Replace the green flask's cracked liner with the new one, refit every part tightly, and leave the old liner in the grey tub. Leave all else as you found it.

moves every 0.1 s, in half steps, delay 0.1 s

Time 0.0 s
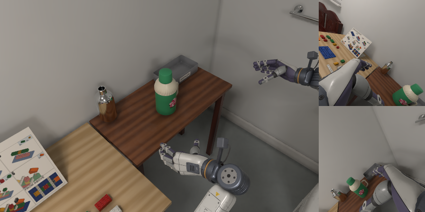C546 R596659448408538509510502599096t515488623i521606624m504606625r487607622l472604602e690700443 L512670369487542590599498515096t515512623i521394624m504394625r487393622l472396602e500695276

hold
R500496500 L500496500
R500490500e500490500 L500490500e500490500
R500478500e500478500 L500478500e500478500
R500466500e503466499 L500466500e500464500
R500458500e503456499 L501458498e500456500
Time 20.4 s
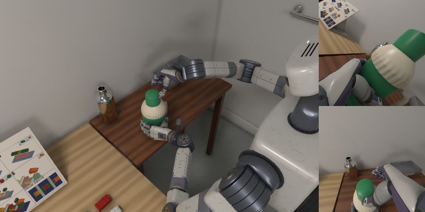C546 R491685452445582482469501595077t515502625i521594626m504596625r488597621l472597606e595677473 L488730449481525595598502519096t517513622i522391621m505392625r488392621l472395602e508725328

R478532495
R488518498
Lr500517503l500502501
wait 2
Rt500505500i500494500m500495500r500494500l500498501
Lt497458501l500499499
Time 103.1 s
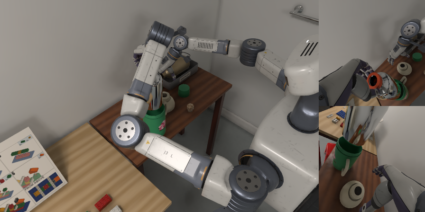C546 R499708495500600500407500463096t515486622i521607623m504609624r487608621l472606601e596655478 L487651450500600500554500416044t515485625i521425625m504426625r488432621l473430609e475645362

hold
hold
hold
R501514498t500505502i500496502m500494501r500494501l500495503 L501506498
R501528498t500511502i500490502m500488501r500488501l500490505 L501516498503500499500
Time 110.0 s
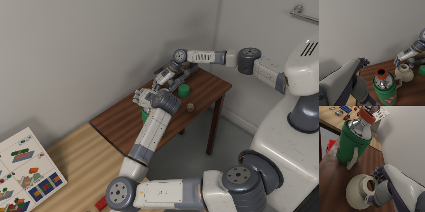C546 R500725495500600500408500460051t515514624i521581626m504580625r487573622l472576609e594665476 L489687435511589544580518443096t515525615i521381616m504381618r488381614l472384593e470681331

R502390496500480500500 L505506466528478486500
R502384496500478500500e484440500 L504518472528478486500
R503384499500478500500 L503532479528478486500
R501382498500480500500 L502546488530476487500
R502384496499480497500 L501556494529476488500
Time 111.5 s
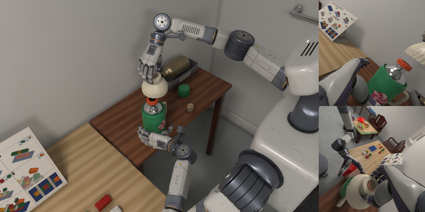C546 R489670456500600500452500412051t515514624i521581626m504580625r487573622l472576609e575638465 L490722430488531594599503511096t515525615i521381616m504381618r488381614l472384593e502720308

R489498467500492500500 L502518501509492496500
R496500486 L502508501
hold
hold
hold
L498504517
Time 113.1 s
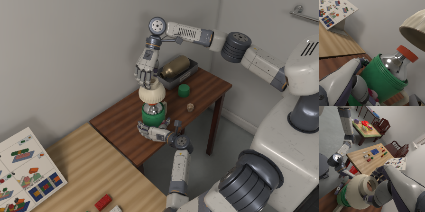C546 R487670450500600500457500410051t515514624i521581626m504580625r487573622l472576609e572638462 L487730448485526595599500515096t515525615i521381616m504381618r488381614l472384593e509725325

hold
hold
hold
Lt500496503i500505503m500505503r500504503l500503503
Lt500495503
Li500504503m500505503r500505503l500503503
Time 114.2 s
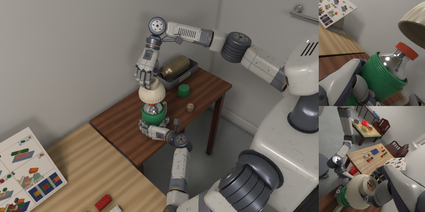C546 R486670450500600500457500410051t515514624i521581626m504580625r487573622l472576609e572638462 L486730450485526595599500515096t515524616i521389621m504391624r488390620l472391599e509725327

Li500499499m500505501r500506501
Lm500505500r500505500l500502502
Li501500500m499500500l500501501
L500500500t500488505i500508503m500503501r500503501
Lt501468509i499519505m500509501r500504501
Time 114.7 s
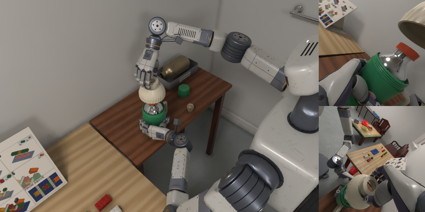C546 R486670450500600500457500410051t515514624i521581626m504580625r487573622l472576609e572638462 L487730450485526595599500515096t515524616i521389621m504395625r488396621l472398604e509725327

Lt503449507i499528505m500516501r500508502
L497504501t503450504i499528504m500519501r500511502
L498514499m500521501r500513502
L498518499t499453502i499529504e514508499
Lt496453501
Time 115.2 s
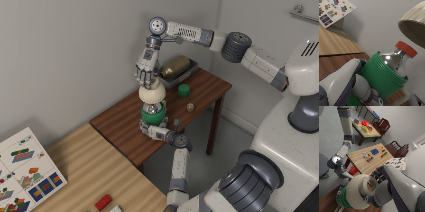C546 R487669450500600500457500410051t515514624i521581626m504580625r487573622l472576609e572638462 L487731450485525596599501515096t521515622i522393623m504395625r488395621l472398604e509725327

Lt494453501
hold
hold
R486516504500494500500 Lt492455501m500523501r500514503
R477530508500488500500
R477548508500486500500 Lt491456501i499532505r501514503
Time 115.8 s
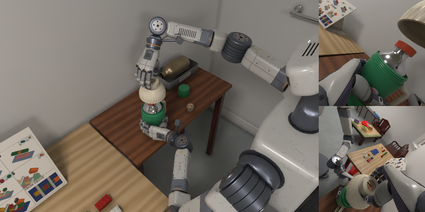C546 R486670450500600500458500409051t515514624i521581626m504580625r487573622l472576609e571638461 L487731450485525596599502515096t520513623i522391622m505393625r488394621l472398604e511726327

R485556506500486500500
R495562504501484498500e482522483
R496562503501484498500e483522482 Lt491457501m500524501
R497556501500488500500t502531493i498480497m502489498e487522491
R498548499500492500500
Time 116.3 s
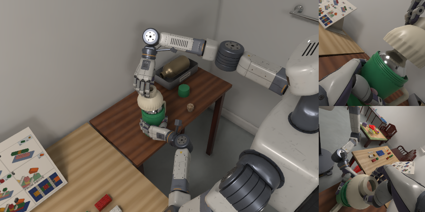C546 R484682451500600500469500405051t515514624i521581626m504580625r487573622l472576609e564644455 L487731450485525596599502515096t518513622i523391622m505392625r489393621l472398604e511726327

R498534504
R498522504500502500500 L496512500
R497516501500514500500 Lt491458501i498533505r500516503
R496514500500522500500
R496516500497528501500
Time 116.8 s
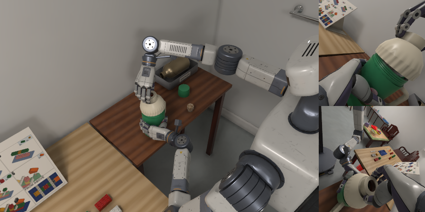C546 R484691451500600500472500404052t515514624i520581626m505580626r487573622l472576609e565648456 L487731450485525596599502515096t517513622i523391622m506392625r489393621l472398604e511726327

R496520500497530501500
R496522500498526499500
R494520499500520500500t505533493m500489497 Lt493459501i498534505m499525501r500512503
hold
Rt509533493i499482497m499489497
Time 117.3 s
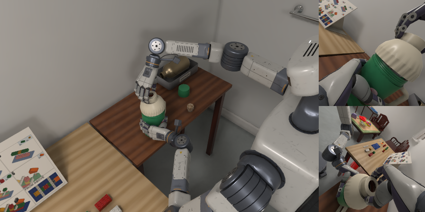C546 R484692451500600501451500413052t511513624i521579626m506579626r487573622l472576609e572649463 L487731450485525596599501515096t517513622i523391622m506392625r489392621l472398604e510726327

R495520502
Rt511534493
Lt494459501r500514503
R495518502498498499500
R495516502498492499500
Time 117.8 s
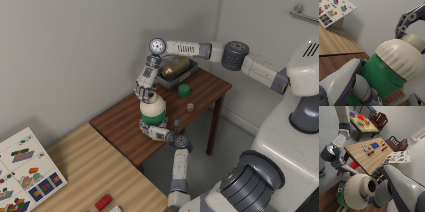C546 R484692451499600501450500414052t513512624i522579625m505579625r487573622l472576609e572650464 L487731450486525596599501515096t517513623i523391622m506392625r490392621l472398604e510726327

R493514501498482499500
R494510499498474499500 Lt495459501i497535505
R496506500498472499500
R497504501498474499500
R498496499498480499500t500534492m500492498
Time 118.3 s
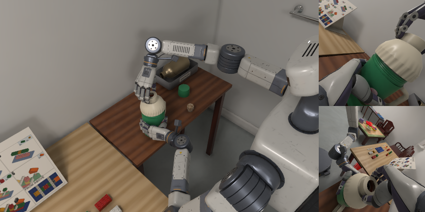C546 R484692451500600500465500406051t520512625i520580625m504577625r487573622l472576609e567649458 L487731450485525596599501515096t517513622i523391622m506392625r490392621l472398604e510726327

R496484500500488500500
R496476500t498533492
R499472502 Lt496459501
R499478502
hold
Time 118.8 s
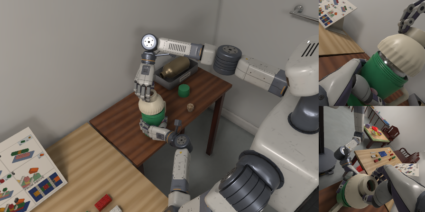C546 R484688451500600500474500403051t518513624i520581626m504579625r487573622l472576609e563647454 L487731450485525596599502515096t517513623i523391622m506392625r490392621l472398604e511726327

Rt500532493m501490498
hold
hold
hold
hold
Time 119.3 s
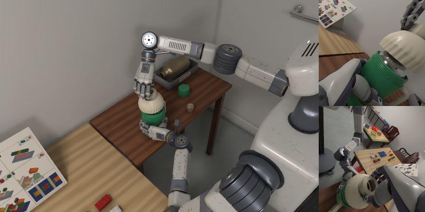C546 R484686451500600500474500403051t517513624i521581626m504579626r487573622l472576609e563646453 L487731450485525596599502515096t518513623i523391622m506392625r490393621l472398604e511726327

R496502503t500532492
hold
hold
hold
R505510503499492502500
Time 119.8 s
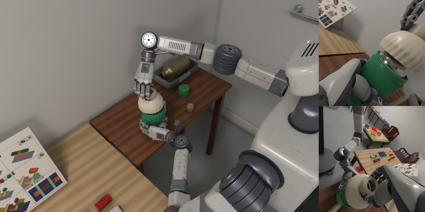C546 R483686451500600500474500403051t515514624i521581626m504579626r487573622l472576609e562646453 L487731450485525596599502515096t518513623i523391622m506392625r490393621l472398604e511726327

R511520501499488502500 Lt497458501r500513503
R511526501499488502500e512508511
R505522503
R503518504500500500500
R499516502500508500500
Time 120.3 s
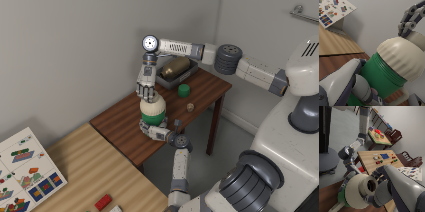C546 R486691451499600500481499402051t515514624i521581626m504580626r487573622l472576609e564648455 L487731450485525596599502515096t518513623i523391622m506392625r490393621l472398604e511726327

R497512501500516500500
R499510502499524497500
R499510502499528497500
R498512504499528497500
R498510504498522499500
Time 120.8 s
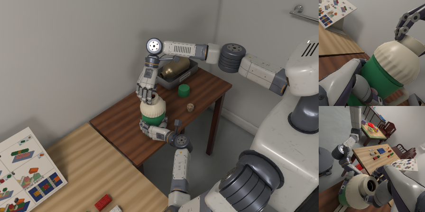C546 R486693451500600500466500406051t514514624i521581626m504580626r487573622l472576609e569650461 L487731450485525596599502515096t518513623i523391622m506392625r490393621l472398604e511726327

R497508501500514500500
R496508503500508500500
hold
Rt504532493m500488497
hold
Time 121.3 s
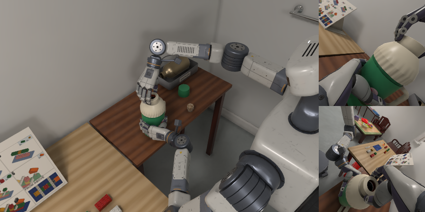C546 R486694451500600499455499411051t514514624i521581626m504580626r487573622l472576609e573651464 L487731450485525596599502515096t518513623i523391622m506392625r490393621l472398604e511726327

hold
R496508503501520498500
R496508503501542498500e537494532
R496508503501568498500e559480541
R496508503500588500500e566460542
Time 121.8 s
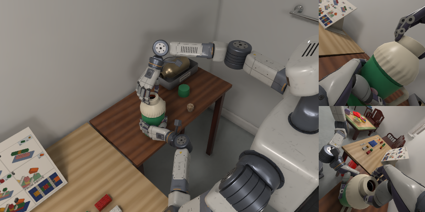C546 R486694451500600500439500421051t514513624i521581626m504579625r487573622l472576609e576650467 L487731450485525596599502515096t518513623i523391622m506392625r490393621l472398604e511726327

R496508503500594500500e558444531
R497506501500590500500
R496506503500584500500
R495506502500580500500
R496506503500580500500t505533493m500490498
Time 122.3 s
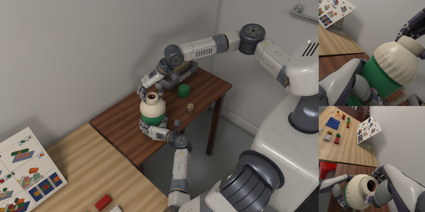C546 R486694451500600500402500479051t514513624i521580626m504579625r487573622l472576609e588636473 L487731450485525596599502515096t518513623i523391622m506392625r490393621l472398604e510726327

R496506503501580498500e478456477
R496506503501588498500e471496482
R495506502501602498500e453512474
R494506503501612498500
R494506503501618498500
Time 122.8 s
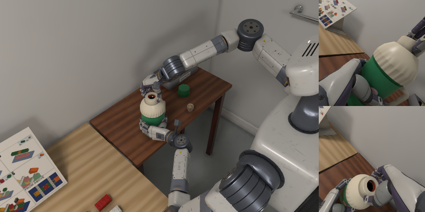C546 R486694451500600499420501560052t515513624i521580626m504579625r487573622l472576609e583629468 L487731450485525596599502515096t518513623i523391622m506392625r490393621l472398604e510726327

R495506504501618498500e414496428
R496504503501618498500
R495504504502618496500e417554427
R496504503501618498500e421592432
R501506503499586497500
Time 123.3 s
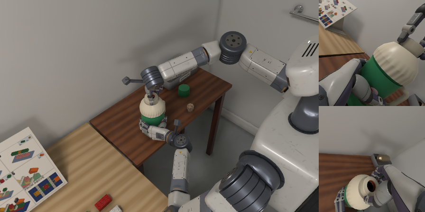C546 R485694452499600499511501599052t513513624i521580626m504579625r487573622l472576609e564632452 L486731450485525596599502515096t519513623i523391622m506392625r490393621l472398604e510726327

R501506503499540497500
R499504502501512498500
R498504504
Rt507533493
R497502501 Lt494458501
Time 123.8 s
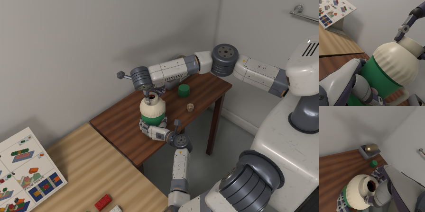C546 R485694451500600500538500592052t513513624i521580626m504579625r487573622l472576609e556641445 L486731450485525596599502515096t519513623i523391622m506392625r490393621l472398604e511726327

hold
hold
hold
R498504504t505525496i500486498m500492499
R497504505498496499500t502509500i500495500m500497500
R497504505498488499500t500499500i500501500m500501500r500501500l500501500
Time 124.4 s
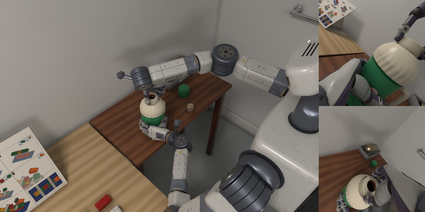C546 R486694451500600500538500592052t515512625i521580626m503579625r487573622l472576609e557641445 L486731450485525596599502515096t519513623i523391622m506392625r490393621l472398604e511726327

R496504503498472499500t500497500i500503500m500503500r500504500l500504500
R496504503500438500500t500496500i500505500m500506500r500506500l500506500
R498502504500406500500t500491500i500510500m501511500r500515500l500514499
R501502503500390500500t500494500i500506500m501508500e578500583
R502500501498388499500t500497500m501504500
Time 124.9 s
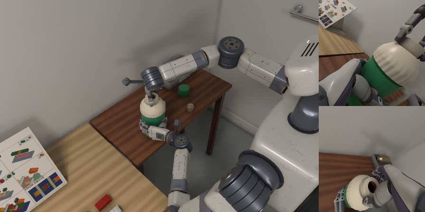C546 R485695452500600500488500599069t515505625i521589626m504588625r487585622l472587609e564639454 L487731450485525596599502515096t518513623i523391622m506392625r490392621l472398604e511726327

R500500500498386499500t500501500i500499500m500499500
R500500500500386500500m500499500e578512561
R500502500499390502500
R499502502497394501500e560518537
R498502504497400501500
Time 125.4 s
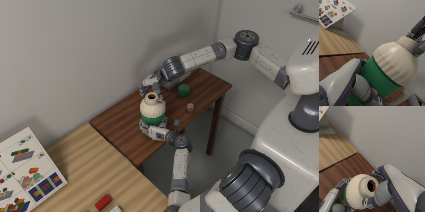C546 R486695451501600500411501545070t515504625i521589626m504589625r487589622l472591608e583642471 L487731450485525596599502515096t518513623i523391622m506392625r490392621l472398604e511725327

R496500503499408502500
R496500503499412502500
R498502504497412501500
R499502502498412499500
R499502502500410500500e458522477
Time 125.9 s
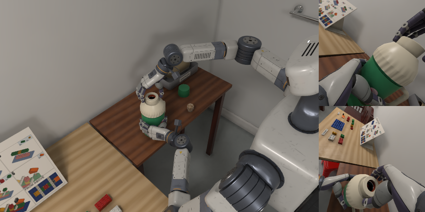C546 R486694451501600499406501465070t515504625i521589626m504589625r487589622l472591608e588650474 L487731450485525596599502515096t518513623i523391622m506392625r490392621l472398604e511726327

R497502501500404500500
R497500501499406502500
R498502499499412502500
R499502502500418500500
R499502502500434500500
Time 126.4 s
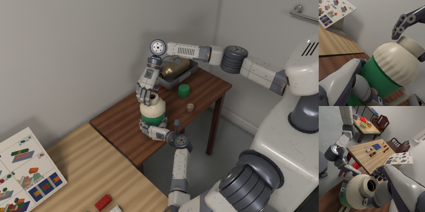C546 R486694451500600499460499409070t515504625i521589626m504589625r487589622l472591608e573654464 L487731450485525596599502515096t518513623i523391622m506392625r490392621l472398604e511726327

R498502499500464500500
hold
hold
R500502504503500499500
Rt500502500i500498500m500496500r500497500l501495501
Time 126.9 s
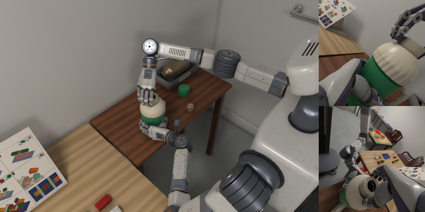C546 R486694451500600499481499402070t515504625i521589626m504589625r487589622l472591608e563652454 L487731450485525595599502515096t518513623i523391622m506392625r490392621l472398604e511726327

Rt500503500i500497500m500495500r500495500l501492501
Ri500497500m500495500
Rt500503500i500497500m500495500r500495500l500495500
Rt500503500i500496500m500495500r500495500l500496500
Rt500503500m500495500r500495500l500496500
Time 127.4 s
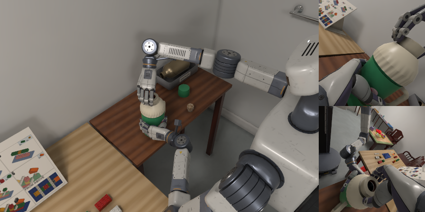C546 R486694451500600500482500402061t515508625i521585626m504583625r487583622l473582609e563652454 L487731450485525596599502515096t518513623i523391622m506392625r490392621l472398604e511726327

Rt500503500i500496500m500500499r500495500l500495500
Rt500504500i500496500m500501500r500495500l500496500
Ri501500500r500495500l500496500
Rt500501500i500499500m500499500r500499500l500503500
Rt501508499i500495499m500497499r500501500
